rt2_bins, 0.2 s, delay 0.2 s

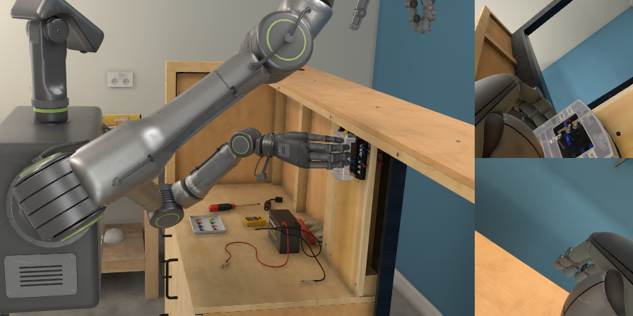R 710 22 729, 0 0 -100, 100 0 0, 114, tips 18 -13 147, 25 124 148, 5 125 149, -15 125 145, -33 123 122. L 734 300 382, 100 2 1, -2 100 -2, 78, tips 18 -8 148, 25 -104 149, 5 -104 149, -15 -105 145, -32 -101 130. Camera 184 -1109 759, 19 95 -25, 98 -19 3

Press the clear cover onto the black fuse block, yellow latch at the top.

0 128 128 128 128 128 128 0 128 128 128 128 128 128 128 128 128 128 128 128 128 128 128 129 128 128 129 128 128 114 128 128 128 128 128 128 128 128 128 128 128 128 128 128 128
